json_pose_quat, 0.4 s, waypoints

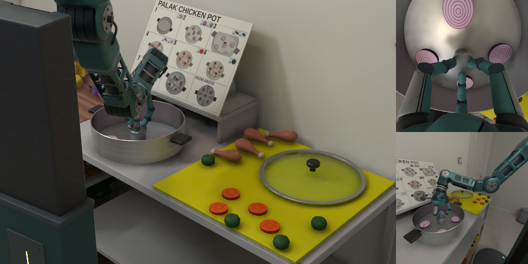R 507 198 68, 0 0 -100, 11 -99 0, 25, tips 0 -22 152, 18 10 152, -17 10 152. Base. Camera -947 -932 978, 76 47 -46, 53 -85 1
{"arm": {"position": [0.507, 0.198, 0.068], "rotation": [0.001, -0.999, -0.053, -0.001], "gripper": 0.025, "thumb": [0.000, -0.022, 0.152], "index": [0.018, 0.010, 0.152], "middle": [-0.017, 0.010, 0.152]}, "base": [0.000, 0.000, 0.000]}

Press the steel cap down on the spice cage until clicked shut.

{"arm": {"position": [0.508, 0.198, 0.058], "gripper": 0.028, "thumb": [0.000, -0.023, 0.153], "index": [0.020, 0.011, 0.153], "middle": [-0.019, 0.011, 0.153]}}
